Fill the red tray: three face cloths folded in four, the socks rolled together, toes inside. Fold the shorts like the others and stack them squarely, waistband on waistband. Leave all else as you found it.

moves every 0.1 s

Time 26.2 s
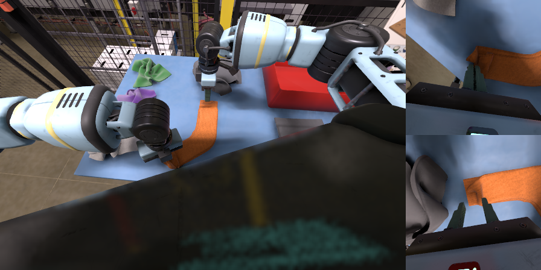C563 R508608357500600500497500400038e579544327 L470611289486599493588516545003e404543279 E483563

L510497505494500512500
L512500506494500513500
L512501506494500513500
L511502505494500511500
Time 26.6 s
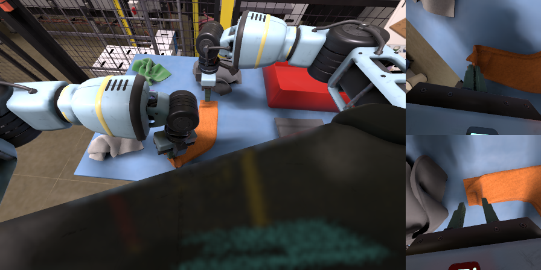C563 R508607357500600500497500400038e579544327 L475610292467593483583537543003e420541287 E483563

L510505504495500509500e529502508
L509508504496500508500e529495507
L508509504496500508500e529495506
L507509504496500507500e525502504
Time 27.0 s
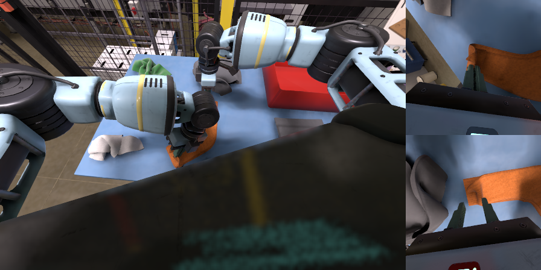C563 R508608357500600500497500400038e579544328 L479614294455586477577551539003e433541290 E483563

L505511503497500506500
L503510501498501505500
hold
hold
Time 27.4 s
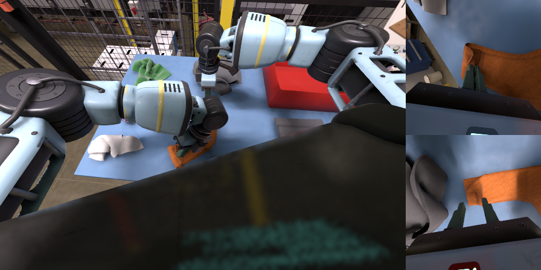C563 R508608357500600500497500400038e579544328 L481617295449582474573558537003e440544291 E483563

hold
L500500501500500500506
L501499501500500500512
L501497501
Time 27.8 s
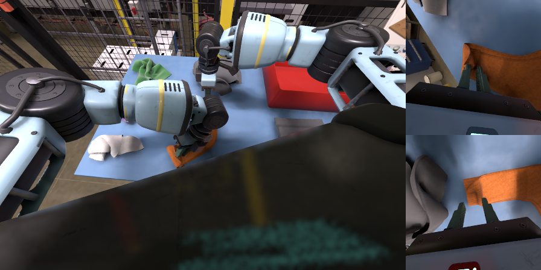C563 R508608357500600500497500400038e579544328 L481616295449582474573558537014e440544291 E483563

L501497501
L503495501
L505492502500500500504
L505490503
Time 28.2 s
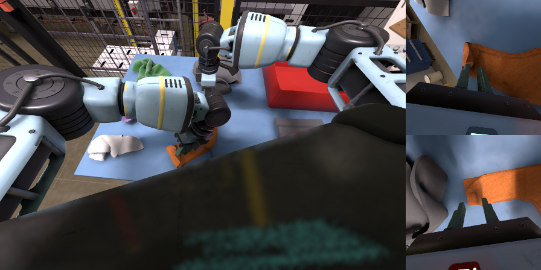C563 R508608357500600500497500400038e579544328 L482614296449582474573557537019e441542291 E483563

L504491502500500499503
L500493500503500494500
L495495498506500489503
L492496497507499486500
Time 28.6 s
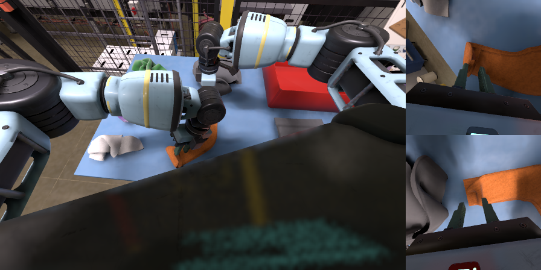C563 R508608357500600500497500400038e579544328 L481611295458589479579547540025e435540291 E483563

L493497496507499485503
L493496497507500486500
L493496497507500486503e464494489
L493496497507500486500
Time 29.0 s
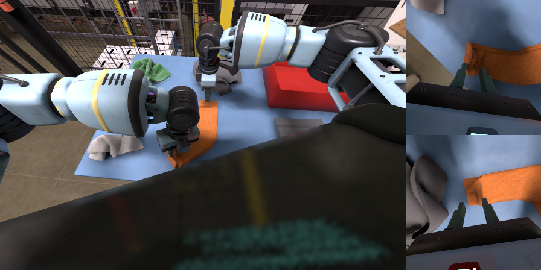C563 R508608357500600500497500400038e579544328 L478609294479597490587523544031e418538287 E483563

L493496496507500486504
L493497496507500486500
L494497497507500487500
L496498498504500492500
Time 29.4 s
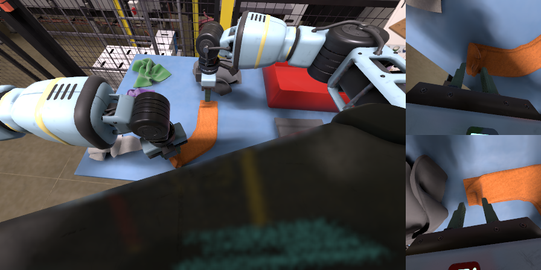C563 R508608357500600500497500400038e579544328 L476608292499600500589501546035e403538279 E483563

L499499500501500497500
hold
hold
hold
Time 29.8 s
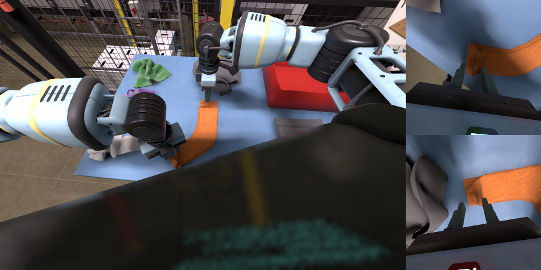C563 R508608357500600500497500400038e579544328 L476608293500600500589500545035e401539278 E483563

L498502499503499495497
L496504499506499489500
L494504499507499487500
L494504499507499487500
